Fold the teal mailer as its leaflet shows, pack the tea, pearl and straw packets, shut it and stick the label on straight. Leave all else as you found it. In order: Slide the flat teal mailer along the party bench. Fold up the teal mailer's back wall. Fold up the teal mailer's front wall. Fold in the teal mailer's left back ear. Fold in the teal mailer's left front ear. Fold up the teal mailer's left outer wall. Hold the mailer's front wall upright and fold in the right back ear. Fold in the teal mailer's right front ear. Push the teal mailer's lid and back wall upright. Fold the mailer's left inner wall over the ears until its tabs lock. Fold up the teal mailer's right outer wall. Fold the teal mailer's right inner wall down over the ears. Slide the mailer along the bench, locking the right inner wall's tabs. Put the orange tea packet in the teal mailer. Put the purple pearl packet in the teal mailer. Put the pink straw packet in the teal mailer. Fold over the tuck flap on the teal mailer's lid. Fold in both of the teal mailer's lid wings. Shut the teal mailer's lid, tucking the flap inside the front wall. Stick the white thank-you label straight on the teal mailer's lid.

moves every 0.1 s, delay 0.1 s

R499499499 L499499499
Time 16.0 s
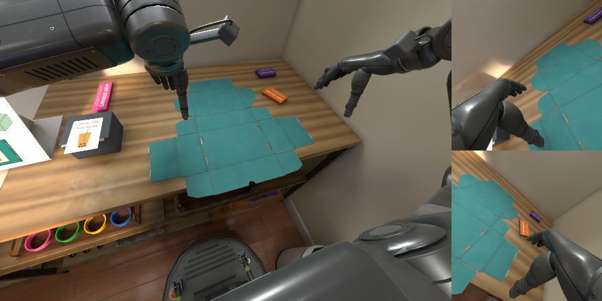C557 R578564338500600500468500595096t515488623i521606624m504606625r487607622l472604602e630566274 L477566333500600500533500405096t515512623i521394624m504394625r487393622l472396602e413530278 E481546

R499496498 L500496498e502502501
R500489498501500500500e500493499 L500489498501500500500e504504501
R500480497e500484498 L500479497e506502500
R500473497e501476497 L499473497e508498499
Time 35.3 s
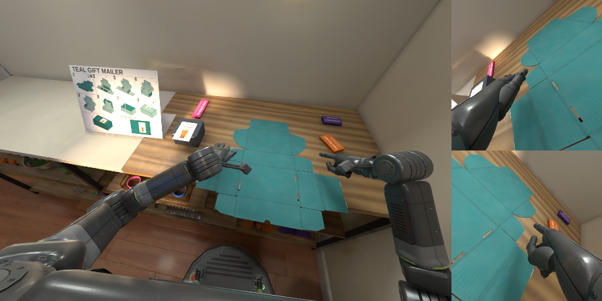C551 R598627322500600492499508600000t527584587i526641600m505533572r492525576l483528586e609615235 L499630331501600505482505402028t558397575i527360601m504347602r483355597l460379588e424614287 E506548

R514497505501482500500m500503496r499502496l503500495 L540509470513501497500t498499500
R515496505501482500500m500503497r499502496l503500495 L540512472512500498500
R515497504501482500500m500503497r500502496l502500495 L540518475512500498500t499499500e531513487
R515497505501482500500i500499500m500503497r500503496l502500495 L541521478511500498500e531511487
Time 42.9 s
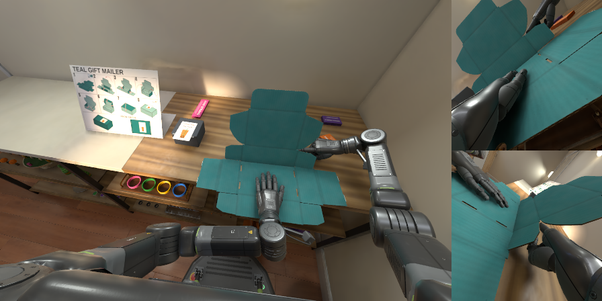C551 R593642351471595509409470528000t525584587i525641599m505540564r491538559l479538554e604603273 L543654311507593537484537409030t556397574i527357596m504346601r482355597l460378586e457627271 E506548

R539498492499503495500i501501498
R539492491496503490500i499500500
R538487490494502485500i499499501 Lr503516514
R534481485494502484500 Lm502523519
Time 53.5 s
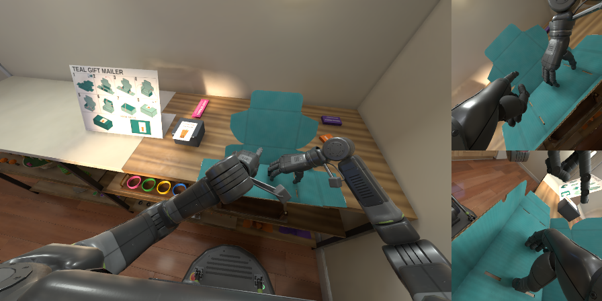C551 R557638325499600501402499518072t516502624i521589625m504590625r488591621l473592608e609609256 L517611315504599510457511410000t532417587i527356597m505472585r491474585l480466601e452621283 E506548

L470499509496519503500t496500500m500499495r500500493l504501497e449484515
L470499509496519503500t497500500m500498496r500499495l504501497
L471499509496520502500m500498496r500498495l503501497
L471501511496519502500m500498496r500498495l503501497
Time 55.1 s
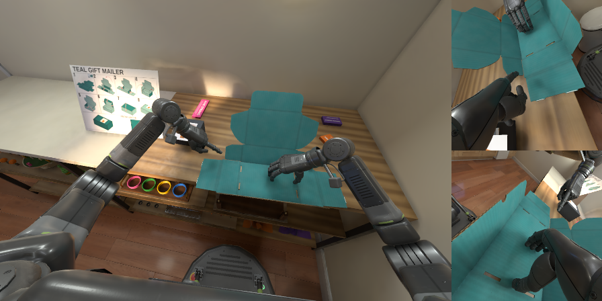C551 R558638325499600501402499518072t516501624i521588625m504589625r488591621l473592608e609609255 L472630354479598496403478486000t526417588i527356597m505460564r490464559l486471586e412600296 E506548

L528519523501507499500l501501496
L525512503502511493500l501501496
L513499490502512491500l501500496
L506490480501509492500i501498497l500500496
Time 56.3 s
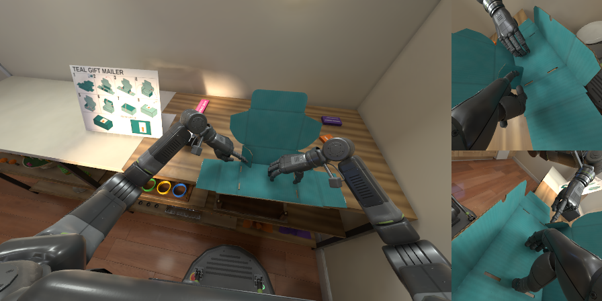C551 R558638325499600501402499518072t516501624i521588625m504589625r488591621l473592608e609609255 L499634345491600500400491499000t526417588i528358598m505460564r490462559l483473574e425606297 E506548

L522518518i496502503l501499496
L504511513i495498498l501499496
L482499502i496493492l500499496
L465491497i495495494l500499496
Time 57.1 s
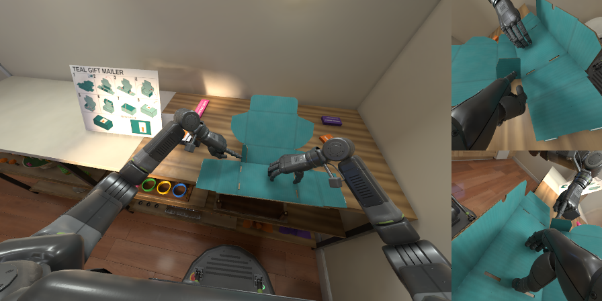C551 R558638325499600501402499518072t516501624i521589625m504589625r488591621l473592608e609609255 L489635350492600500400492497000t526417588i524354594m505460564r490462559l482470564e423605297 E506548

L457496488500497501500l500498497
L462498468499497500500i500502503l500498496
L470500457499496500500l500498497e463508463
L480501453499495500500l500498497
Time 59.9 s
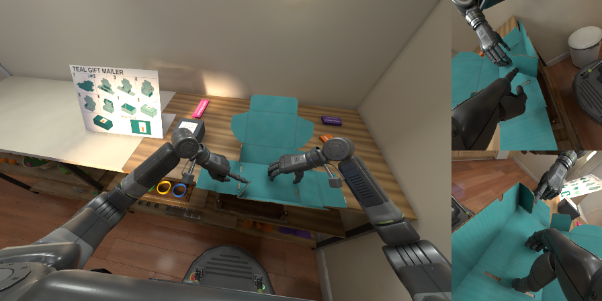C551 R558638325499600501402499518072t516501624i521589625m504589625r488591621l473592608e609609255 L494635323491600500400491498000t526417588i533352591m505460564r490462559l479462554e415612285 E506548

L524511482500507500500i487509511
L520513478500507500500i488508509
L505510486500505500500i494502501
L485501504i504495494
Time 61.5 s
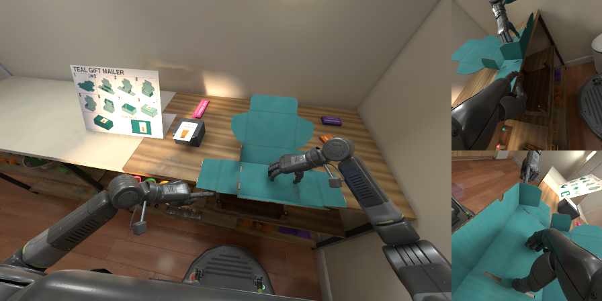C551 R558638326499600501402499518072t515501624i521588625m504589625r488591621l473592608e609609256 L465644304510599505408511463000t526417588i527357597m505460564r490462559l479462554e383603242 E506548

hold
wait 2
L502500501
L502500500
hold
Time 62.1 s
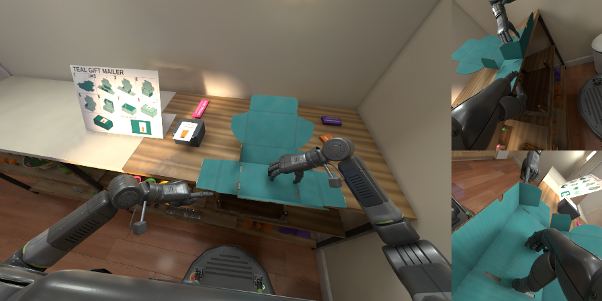C551 R558638326499600501402499518072t516501624i521588625m504589625r488591621l473592608e609609256 L465644304510599504408511463000t526417588i527357597m505460564r490462559l479462554e383603242 E506548

hold
hold
L503511498501496498500
L506523495502492495500
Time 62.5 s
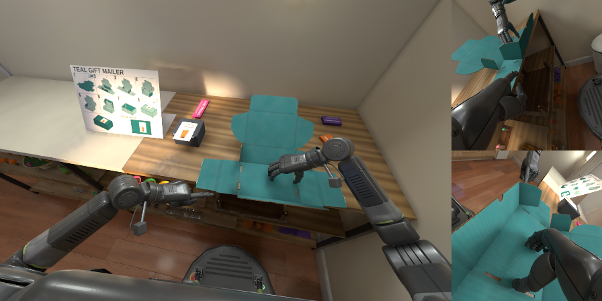C551 R558638326499600501402499518072t516501624i521588625m504589625r488591621l473592608e609609256 L466644304510599505408511463000t526417588i527357597m505460564r490462559l479462554e383603241 E506548

L507529492502490493500
L507528494503490494500
L510518503502494496500
L514507512
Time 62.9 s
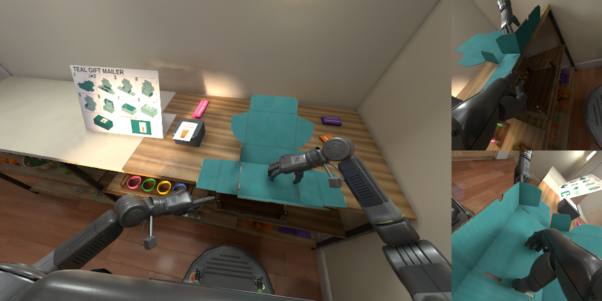C551 R558638326499600501402499518072t516501624i521588625m504589625r488591621l473592608e609609256 L468655301518598510415520452000t526417588i527357597m505460564r490462559l479462554e387607231 E506548

L516500519
L516497519
L510485516500502501500
L504472514500505501500
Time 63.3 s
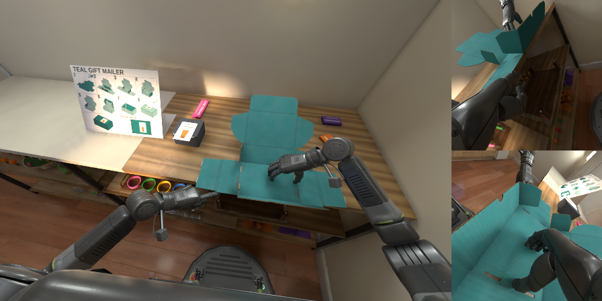C551 R558638326499600501402499518072t516501624i521588625m504589625r488591621l473592608e609609256 L474655307518598510415521452000t526417588i527357598m505460564r490462559l479462554e393613234 E506548

L504464518499510502500i499498498e497497537
L508463524498514503500i498497496
L515464529498517505500i499495494
L521467531498518506500i500494493
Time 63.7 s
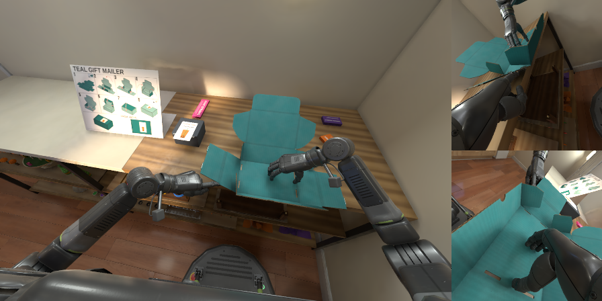C551 R558638326499600501402499518073t516501624i521589625m503589625r488591621l473592608e609609256 L476641314516599506408517465000t526417588i526357598m505460564r490462559l479462554e393613248 E506548

L527473532498519506500i501494493
L531478532498519507500i503496494
L535485529498517508500i504497495
L536491523499514509500i503496494
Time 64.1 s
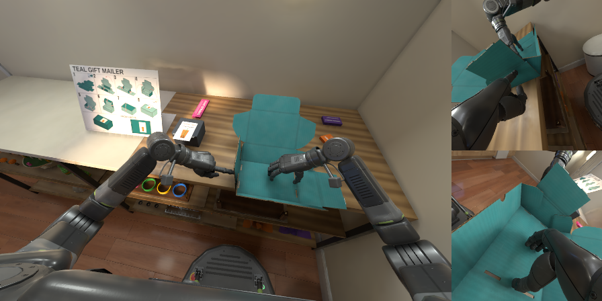C551 R558638326499600501402499518073t516501624i521589625m503589625r488591621l473592608e609609255 L486631326507600501401507490000t526417588i528354594m505460564r490462559l479462554e403611275 E506548

L536498515500510508500i501496494
L531500508500506507500i497496494
L514489500500500503500i494496494
L494472494500495498500i490498496
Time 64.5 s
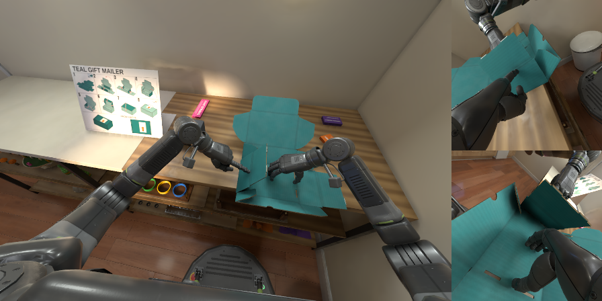C551 R558638325499600501402499518073t516501624i521589625m503589625r488591621l473592608e609609255 L498630331496600500400496504000t526417588i531355595m505460564r490462559l479462554e419608291 E506548

L482462490501490496500i488498496
L477462487500489497500
L475466485500488498500i500504505e479495491
L475465484500487499500i509505508
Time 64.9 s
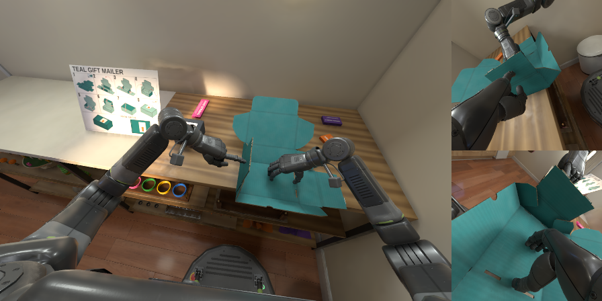C551 R557638326499600501402499518073t516502624i521590625m504590625r488591621l473592608e609609255 L491616327500600500400500492000t526417588i518354593m505460564r490462559l479462554e413606291 E506548

L480465482499487500500i512505507
L485466482499487501500i509502503
L493478488499491500500i502499499
L498491495i498497497
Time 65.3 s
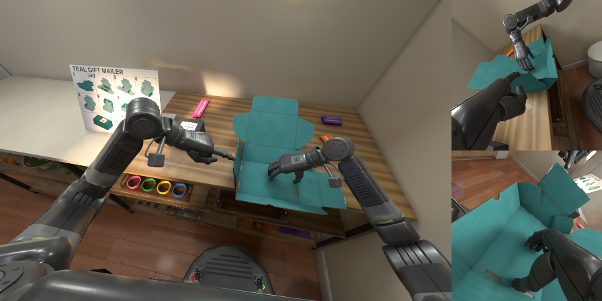C551 R558638326499600501402499518073t516501624i521590625m504590625r488591621l473592608e609609255 L483602319500600501403500474000t526417588i530359600m505460564r490462559l479462554e406602289 E506548

hold
hold
hold
L512503500500493501500t497511514i498513513m500502513r500503512l501503509
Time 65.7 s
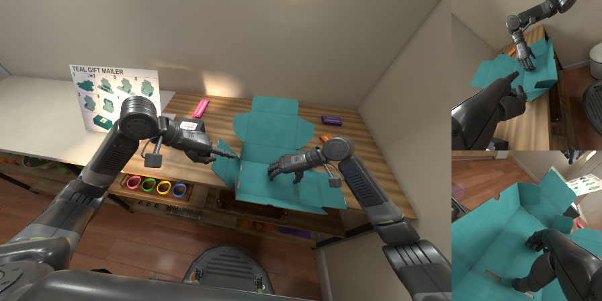C551 R557638325499600501402499518073t516501624i521590625m504590625r488591621l473592608e609609255 L483601319501600500404500473000t526417588i527356597m505460564r490462559l479462554e405602289 E506548

L524505499499485502500t490553535i494556528m499481550r499486549l500496537
L532505498499480503500t489567534i494548525m499451558r496455559l496471553
L532505498499480502500t492566520i496530511m499452540r497446545l488445541
L531505498499480502500t496548505i499500502m499458514r499457516l494442514
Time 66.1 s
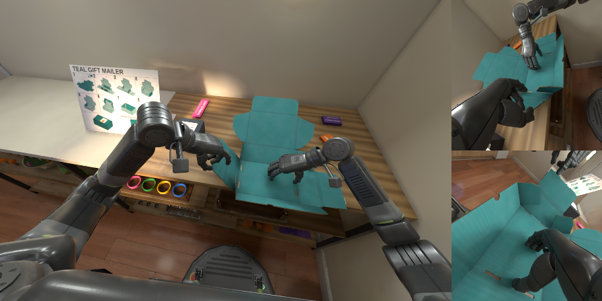C551 R557638325499600501402499518073t516501624i521590625m503589625r488591621l473592608e609609255 L492603318498600499411497454036t517469623i522404625m504432620r488438615l472451603e412603293 E506548

L530505498499481502500t499531500i500490500m500476502r501471503l502464496e531501514
L531505498499481502500t500518497i500491499m500481500r500480499l502482493e529494517
L531506497499480502500t500509498i500495499m500489500r500486499l501490495e527490518
L532508494499480501500e528489518
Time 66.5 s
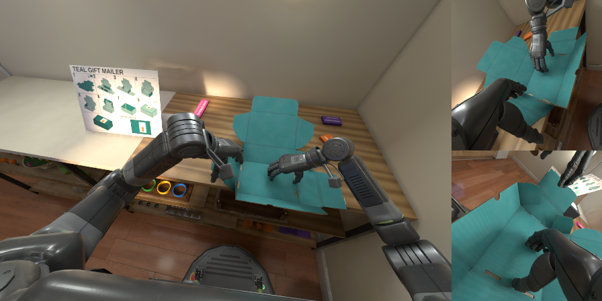C551 R557638326499600501402499518073t516502624i521590625m503590625r488591621l473592608e609609255 L504606317496600496427494432096t515509624i521396625m504397625r488397622l472400605e424604299 E506548

L533511490500480500500m500498500e528488516
L534514487501480499500e531488515
L535515486501480499500e535488514
L536516485501481499500e540488512
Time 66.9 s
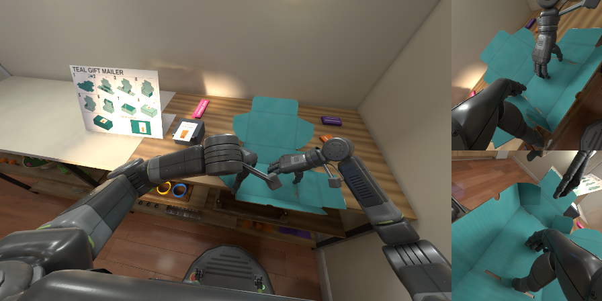C551 R557638326499600501402499518073t516502624i521590625m503590625r488591621l473592608e609609255 L518611312497600495449494414096t515512623i521394624m504394625r488393622l472396602e436599306 E506548

L535516486502481499500e540488509
L527520489505485498500e530488506
L518526492508489497500e517495502
L508527499510495496500e503503498
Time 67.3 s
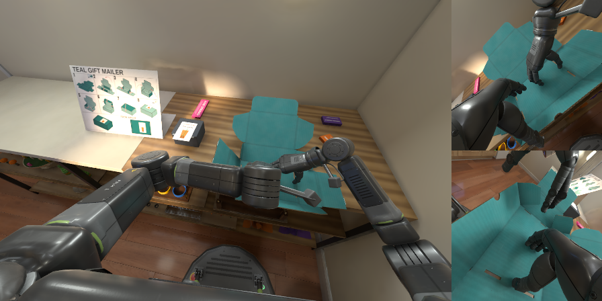C551 R557638326499600501402499518073t516502624i521590625m503590625r488591621l473592608e609609256 L530618307499600500471500404096t515512623i521394624m504394625r488393622l472396602e451594309 E506548

L502524505510498496500e494507497
L499512516508500497500e489501501
L499500525505500498500e489494505
L501492531500500500500
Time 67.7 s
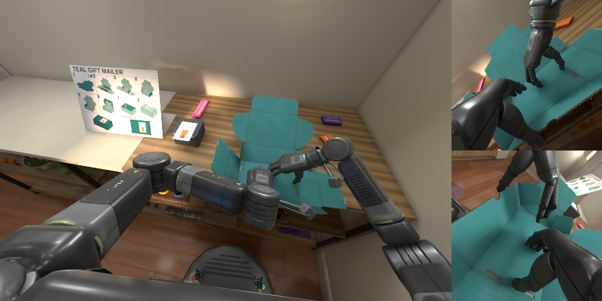C551 R557638326499600501402499518073t516502624i521590625m503590625r488591621l473592608e609609256 L531626311504599513474514404096t515513623i521394624m504394625r488393622l472396602e451595309 E506548

L502493529495500501500
L500504520494502502500
L497518508494505502500
L494526499495506502500t499498501
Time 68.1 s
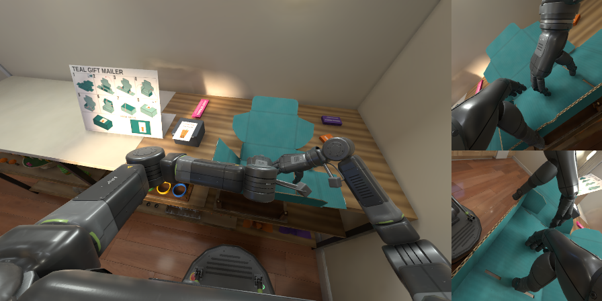C551 R557638325499600501402499518073t516502624i521590625m503590625r488591621l473592608e609609255 L532625320502600508472508404096t516514622i521394624m504394625r488393622l472396602e448592311 E506548

L493527496496505501500
L495524494496504501500t499497501e490507495
L496522493496502501500e493506496
L498516496
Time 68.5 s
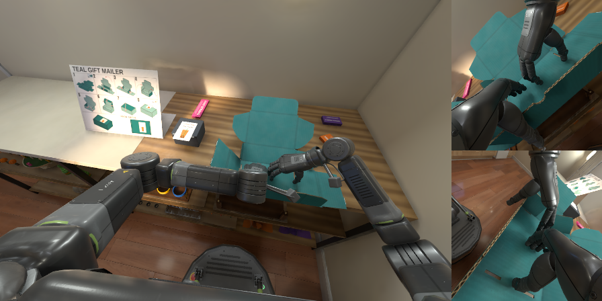C551 R557638326499600501402499518073t516502624i521590625m503590625r488591621l473592608e609609256 L530636317500600501466501406096t515512623i521394624m504394625r488393622l472396602e443595309 E506548

L499512498
L499511500
R501509498 L499513500
R501496499498500500500 L499512501
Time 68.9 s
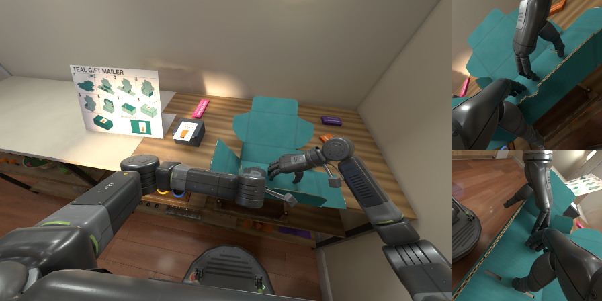C551 R558638326499600501402499518073t516502624i521590625m503590625r488591621l473592608e609609256 L530638317501600503466503406096t515511623i521394624m504393624r488393622l472396602e443597308 E506548

R502482501498502500500 Lt500501500m500501502
R510472502500503500500t500500501i500501500m501501500
R522472500500503500500t500499500 Lm501500503
R537479497499503499500
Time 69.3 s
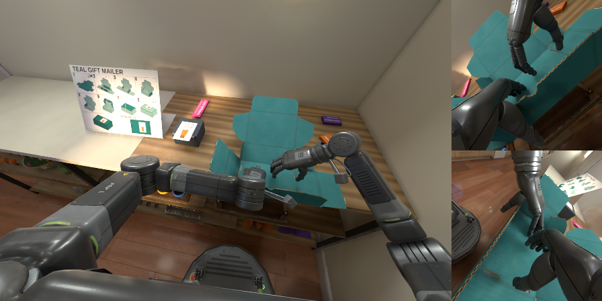C551 R560631325500600501402500521072t515503625i521590625m504591625r488591621l473592608e610607257 L530639317502600504466505406096t515512623i521394624m503394624r488393622l472396602e442597308 E506548

R547485496499502498500 Lt501501500m501499503
R552490496499502498500
R550491496499502498500
R532494498 Lm502499502
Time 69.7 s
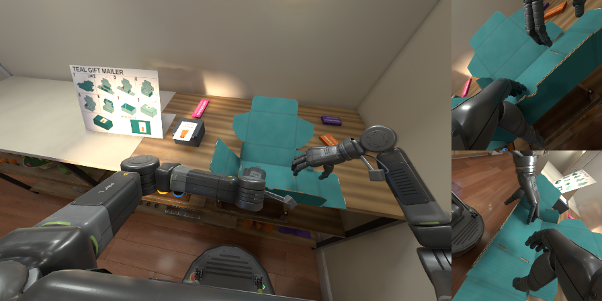C551 R579625323502600500403502524073t515503624i521591625m504591625r488591621l473592608e619601252 L529638317502600505466505406096t515513623i521394624m503394625r488393622l472396602e442597308 E506548

Lm502498502
R500500502
hold
hold
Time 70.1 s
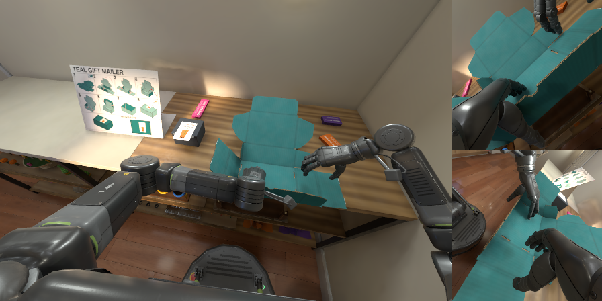C551 R585623322503600499403503525073t515503624i521591625m504591625r488591621l473592608e622598250 L529638317502600505466505406096t516513623i521394624m504394625r488393622l472396602e442597308 E506548

Lt499499500
L499511501494501502500m502497502
R500501504
R500502504
hold
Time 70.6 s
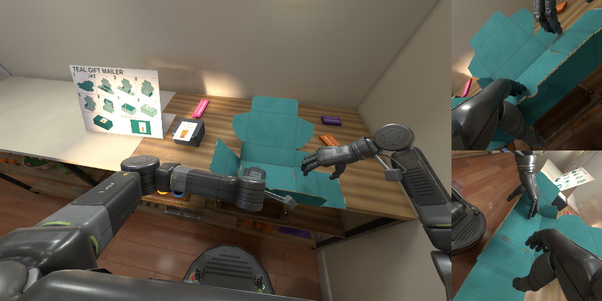C551 R585624323503600499403503525073t515503624i521591625m504591625r488591621l473592608e622598250 L529638317502600505466505406096t515512623i521394624m503395626r488393622l472396602e442597308 E506548

hold
Lm503496501
hold
Lm503496500
Rt500514500i500499501m500487500r500486500l496501500 Lm503495500
Rt500529500i501517496m499490502r498488501l496489503 Lt501499500
Rt499531499i502517497m499484497r497483498l498484504
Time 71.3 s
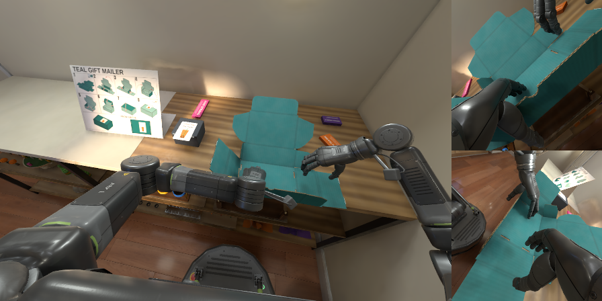C551 R585624323503600499403503525069t515505624i521591625m504588625r488588622l472592608e621598250 L529638317501600505466505406096t515512623i521394624m504394625r488393622l472396602e442597308 E506548

R500500502t503537491i503517496m500484496r499484497l498484503 Lt501499500
Rt506537483i503516494m501484496r501484496l500484501 Lt500499500
Rt507534479i502515493m501485494r502485495l502485500 Lt500497500
Rt507529476i501513493m501486493r502486494l505486499
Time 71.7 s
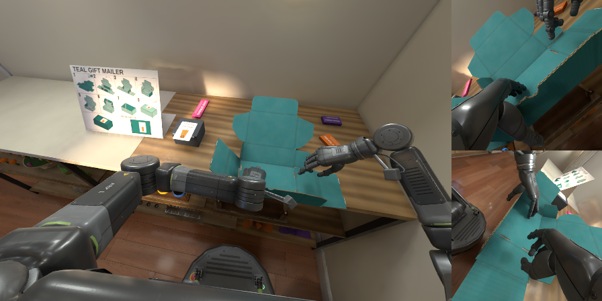C551 R585624323503600499403503525025t518550617i524612621m504567622r486566619l468572612e622598250 L529638317501600505466505406096t516511623i521394624m504394625r488393622l472396602e442597308 E506548

Rt506522478i501511492m500486492r502486493l506487498 Lm503495500
Rt504514485i501510493m500487492r502487492l506487497
Rt502507492i501510492m500488491r501488491l505487496
Ri501510491m501489490r501489491l505487495 L499511501m504495501
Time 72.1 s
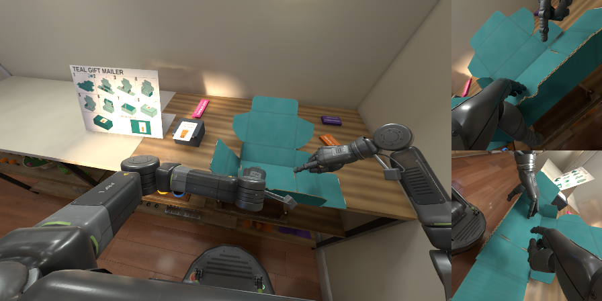C551 R585624323503600499403503525000t525581590i525629611m504550613r489548610l475554610e621598250 L529638317501600505466505406096t516508623i521394624m504394625r488393622l472396602e442597308 E506548

Ri501507493m500490490r501490490l504487494
Rt504499500i501508491m500491489r501491489l504490495 Lm504494501
Rm500492489r502492489l506493495
Rt505499500m500493488r501493489l506495496
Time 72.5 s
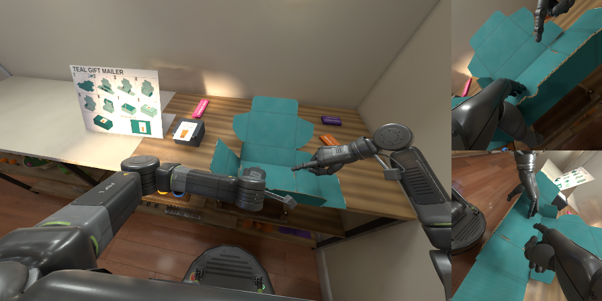C551 R585624323503600499403503525000t527584588i527640601m505536600r490535597l476541605e622598250 L529638317501600505466505406096t516508623i521394624m504394625r488393622l472396602e443597308 E506548

Rt501500500m500494488r501494488l504497496e494507502
Rt497500500m500496490r501494488l504498497e486516504 L499511501m503494501
Rm500499492r500497490l504499497e480521506
Rt496500500m500501495r500499492l504499496e478521507
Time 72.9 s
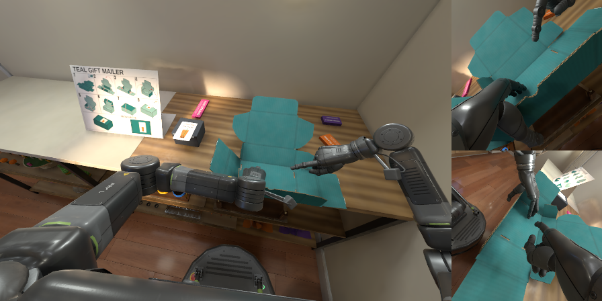C551 R585624323503600499403503525000t530583588i527643597m505528585r492526582l480534600e619601251 L529638317501600505466505406096t516508623i521394624m504394625r488393622l472396602e442597308 E506548

Rm500502495r500501494l504499497e480518507
Rm500502496r500502495l503499496
Rm500502496r500502496l503499496
Rm500502496r500502496l503499496
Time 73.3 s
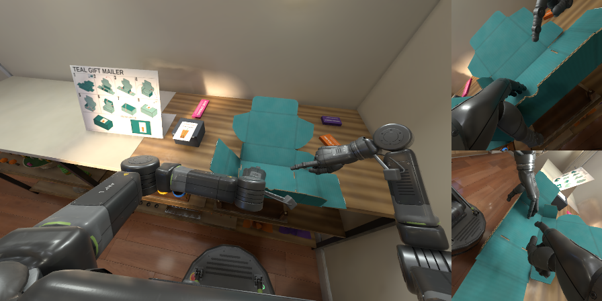C551 R585624323503600499403503525000t527583588i527643597m505530578r492526573l483532596e612608253 L529639317501600505466505406096t516508623i521394624m504394625r488393622l472396602e443597308 E506548

Rm500502496r500502496l503499496
Rm500503496r499503496l503499496
Rm500503496r499503497l503499496
R513502503500501499500m500503496r499503497l503499495e509492497 Lt499500500
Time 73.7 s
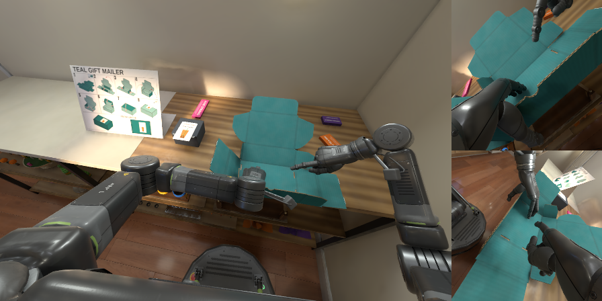C551 R585624323503600499403503525000t526583588i527643597m505533572r492529567l484531592e612608253 L529639317501600505466505406096t516508623i521394624m504394625r488393622l472396602e442597308 E506548

R535506506499502498500m500503496r500503497e524478491
R553508508499503498500m500503497r500503497l503499495e529472491
R559509508499503498500m500503497r500503497l503499495 Lm503494501
R557509508500503497500m500503497r499503497l502499495
